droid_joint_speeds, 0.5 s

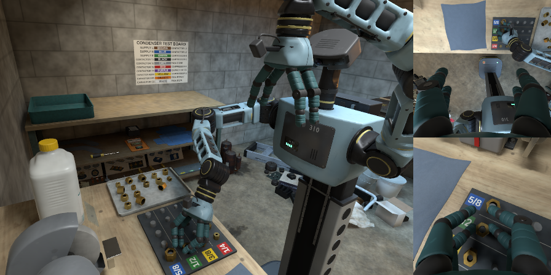R joints 83 21 -97 92 -131 56 -30, 585 30 42, 58 28 -77, 43 -90 -1, 19, tips 19 -18 131, 19 17 131, -19 18 131, -19 -18 131. L joints 156 15 -132 59 -30 111 -59, 443 159 452, 0 0 -100, 0 -100 0, 112, tips 19 66 131, 19 -66 131, -19 -66 131, -19 66 131. Torso joints 713. Base. Camera 819 489 581, -49 -78 -38, -86 52 5

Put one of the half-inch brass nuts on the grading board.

[0.06, 0.03, 0.04, 0.04, 0.08, 0.05, -0.04, 0.67, 0.000, -0.019, 0.001, 0.000, 0.018, 0.000, 0.000, 0.027, 0.003, 0.000, -0.027, 0.002, 0.00, 0.00, 0.00, 0.00, 0.00, 0.00, 0.00, 0.00, 0.000, 0.000, 0.000, 0.000, 0.000, 0.000, 0.000, 0.000, 0.000, 0.000, 0.000, 0.000, 0.000, 0.000, 0.000, 0.000]
